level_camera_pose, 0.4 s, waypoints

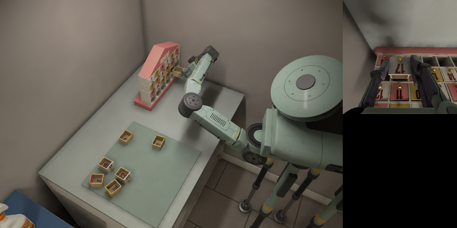R 65 1125 1276, -54 79 30, -48 0 -88, 49. Base. Camera 1255, -1 76 65, 100 1 0
R516781569446579530452500412049 B500500500

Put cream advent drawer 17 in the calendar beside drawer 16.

R509781573446579530452500412040 B499500500
